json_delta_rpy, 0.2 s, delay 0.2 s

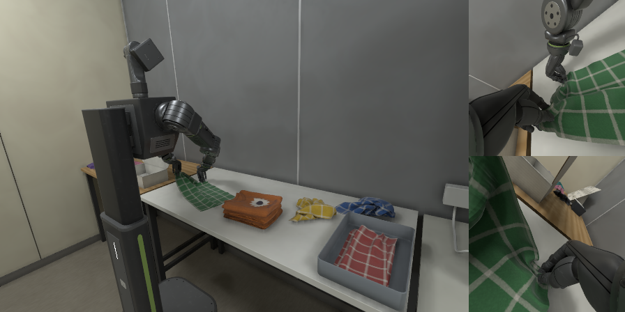R 495 175 14, 0 0 -100, 21 98 0, 0, tips 12 33 105, 19 41 105, 5 42 106, -10 38 102, -23 40 92. L 337 208 108, 0 0 -100, -97 -23 0, 0, tips 14 -42 104, 17 -48 107, 3 -37 105, -11 -38 102, -23 -40 91. Base. Camera -468 -900 547, 75 61 -25, 61 -79 -6

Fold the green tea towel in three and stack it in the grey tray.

{"right": {"position": {"x": 0.3, "y": -2.4, "z": 10.5}, "rotation": {"roll": -0.1, "pitch": 0.0, "yaw": -1.0}}, "left": {"position": {"x": -0.1, "y": -0.4, "z": 3.5}}}
